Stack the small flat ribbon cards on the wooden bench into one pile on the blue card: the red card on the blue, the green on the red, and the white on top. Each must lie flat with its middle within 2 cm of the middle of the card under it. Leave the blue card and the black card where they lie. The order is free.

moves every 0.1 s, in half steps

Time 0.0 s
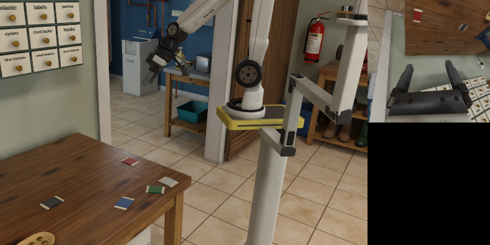C522 R470577536451587493485484403068

hold
R499506502506490499500
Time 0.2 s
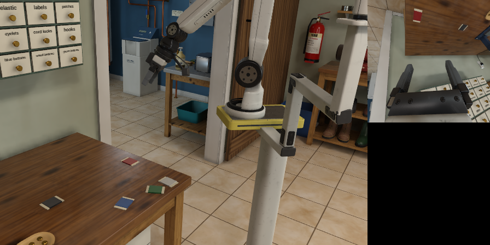C522 R470578536452587493485484402068

R497516500513476500500
R494526501520460500500
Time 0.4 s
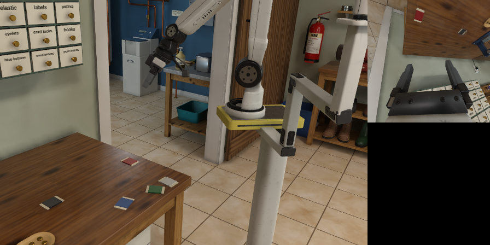C522 R470580536453588493496490401068

R493536502526446499500
R490540503530436497500
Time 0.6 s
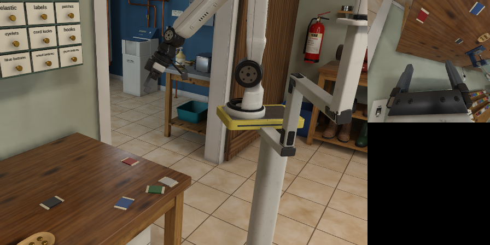C522 R469584536455589492518500402068

R490542503531430498500
R492544504530430500500
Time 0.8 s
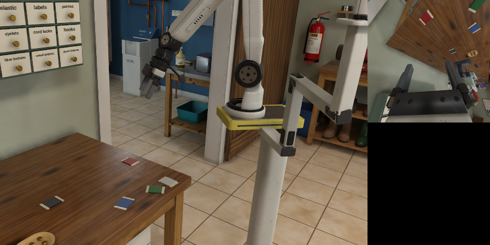C522 R468588536458590491543511410068

R491544506528430499500
R492542504528430499500
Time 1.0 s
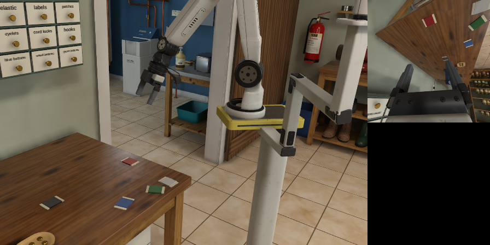C522 R467593537461591490564519426068

R492540504526430499500
R492540504524430501500
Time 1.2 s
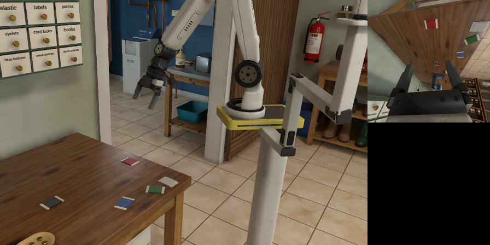C522 R466597537464593488581525446068

R491542506523428502500
R491542506522428504500
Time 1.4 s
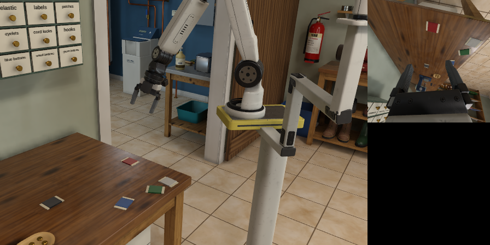C522 R465602538466593487591529472068

R489542504519430504500
R492542504519430504500
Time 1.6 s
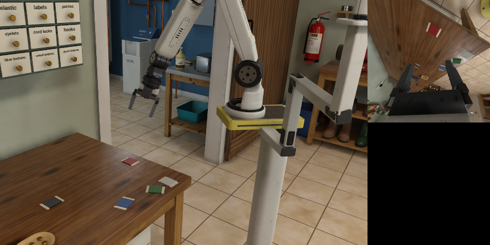C522 R464607538469594485595531498068

R492540504519428504500
R491540506518428506500
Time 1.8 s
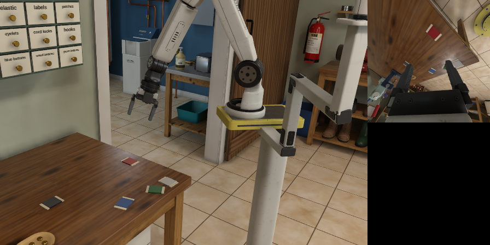C522 R463611539471594484591532525068

R489542504518428509500
R490544503517426510500
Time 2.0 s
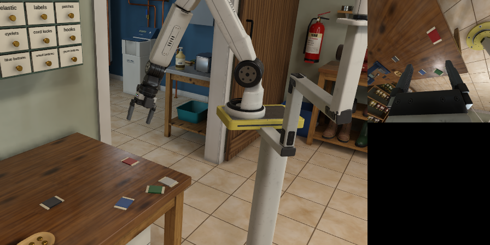C522 R462616539473595482580533551068

R490542503517426510500
R490542503516426512500
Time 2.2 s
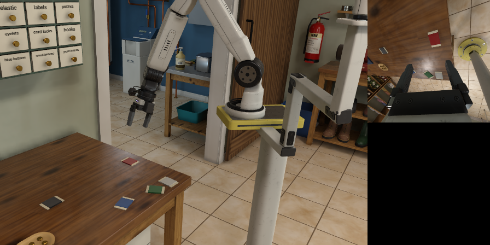C522 R461620540474595481562532572068

R490544503516426512500
R490544503516424512500
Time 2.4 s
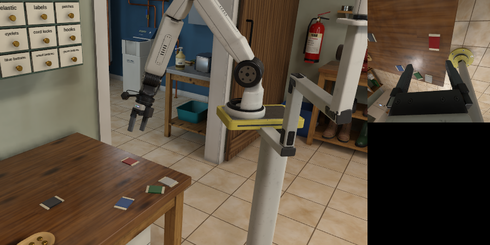C522 R460625540476595479538529588068

R490544503515424514500
R490542503514426515500
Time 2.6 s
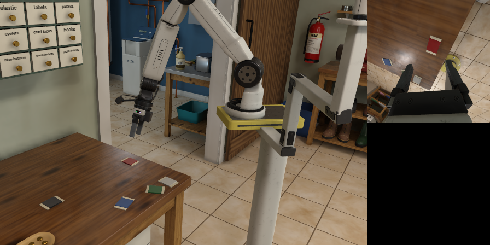C522 R459630540477595477511526596068

R490542500514426515500
R491544498515426516500
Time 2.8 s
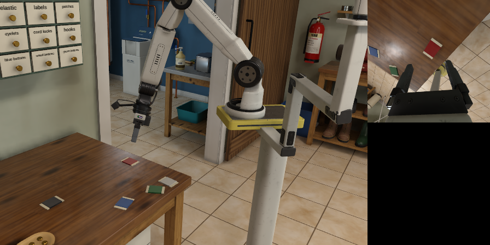C522 R458634540478595476483521596068

R490546497516424519500
R490546497516424519500
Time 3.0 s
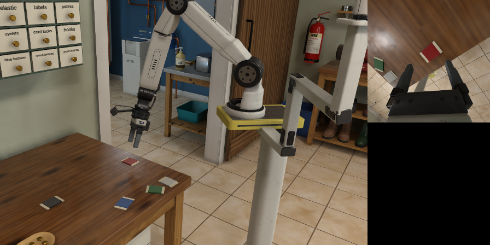C522 R457640540478594475456513589068

R491544496514426518500
R492540494514432515500
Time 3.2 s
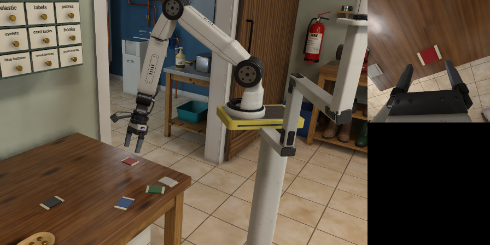C522 R456644539479594474433506574068

R493534492512444514500
R495524494507464510500
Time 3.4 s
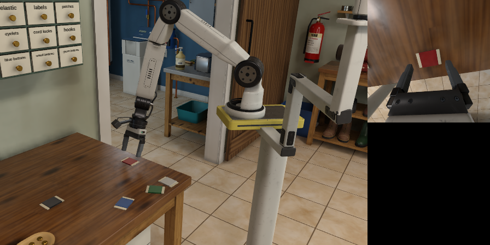C522 R455648538480594474420500561068

R497516498504484505500
R498508499
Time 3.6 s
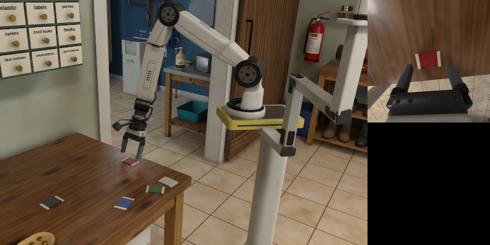C522 R455649538480594474418498557068

hold
R500500500500500500500
hold
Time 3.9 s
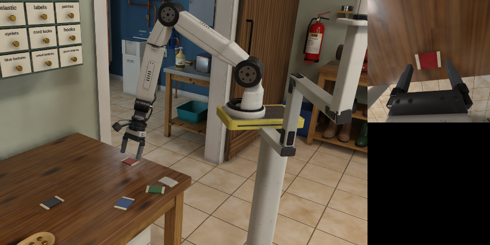C522 R455649538480594474418498557068

R500504497
R498516493500500497500
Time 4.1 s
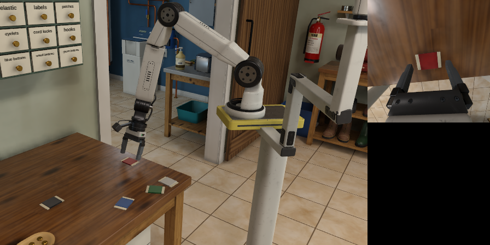C522 R455650538480594474418498557068

R493528490
R494526491500498497500
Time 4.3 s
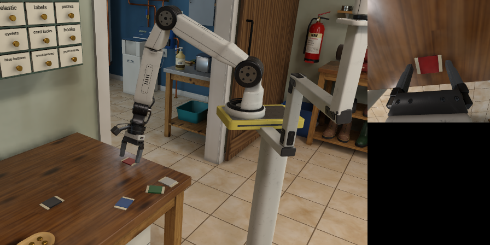C522 R454653537481595474418500557068

R496516495
R498508499
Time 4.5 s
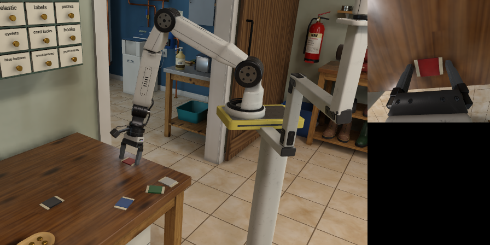C522 R454655536482595474418500557068

hold
hold
R500502500501500498482
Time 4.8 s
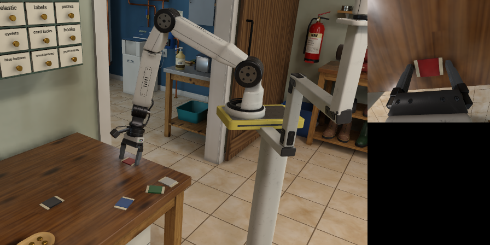C522 R454655536482595474418500557068

hold
R500502500500500500500
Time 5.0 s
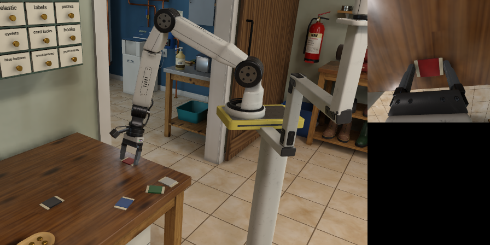C522 R453655536482595474418500557059

hold
hold
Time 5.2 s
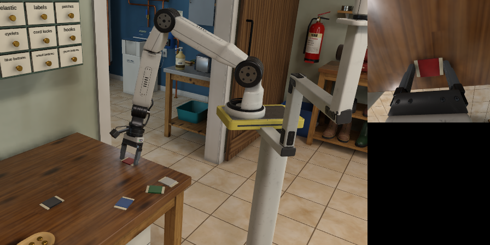C522 R453655536482595474417500556059

hold
R501486496501508498500
R501470488502518497500
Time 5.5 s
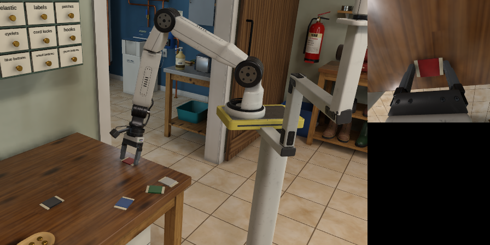C522 R454654536482595475419500558059

R502460471505528496500
R504458451506534495500
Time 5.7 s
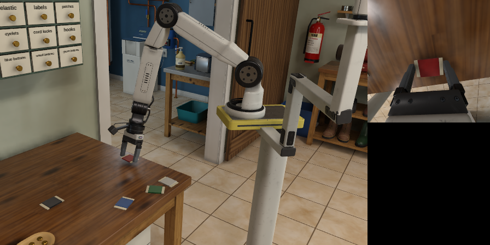C522 R454649533481596478425500566059

R506464432506540495500
R505472419506544495500
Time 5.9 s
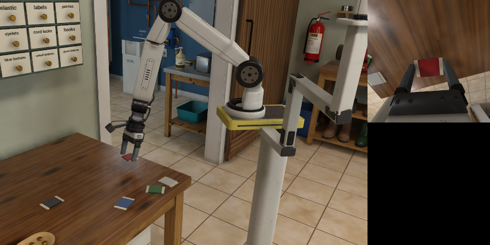C522 R454645526480597483435500576059

R506482422505542496500
R505488429504540498500
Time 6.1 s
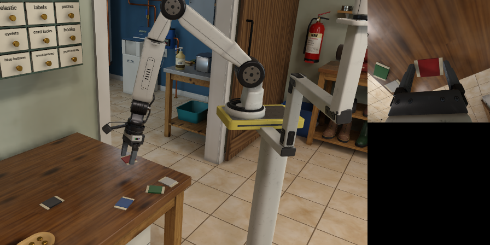C522 R455643518479597489449498586059

R505492429502540497500
R505496419503542500500
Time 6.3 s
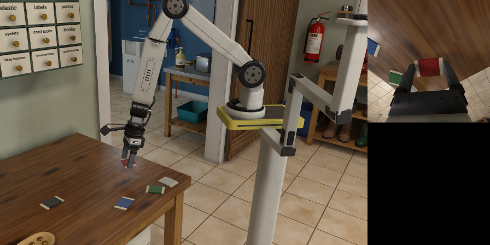C522 R456642510478597494462498592059

R505498416502544501500
R505500426499538504500
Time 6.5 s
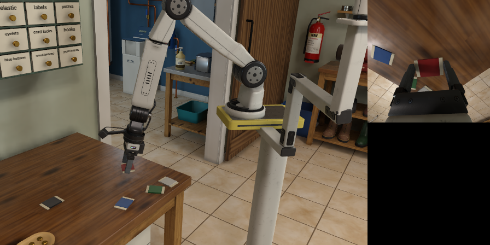C522 R456642501477597498478497597059

R504502438498532506500
R503506440498532506500
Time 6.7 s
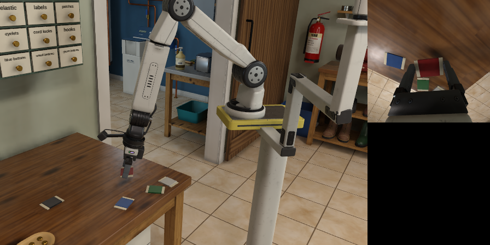C522 R457642494475597501490497599059

R504510428497540508500
R505512416496546509500
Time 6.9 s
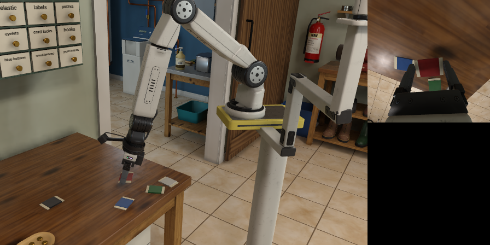C522 R457643487473596504504497600059

R506516422494544511500
R505520434496536509500
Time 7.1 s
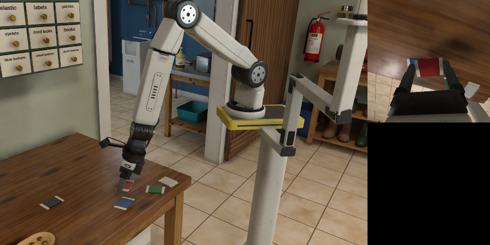C522 R458645478470595507521500598059

R503520452496522505500
R501516468498510503500
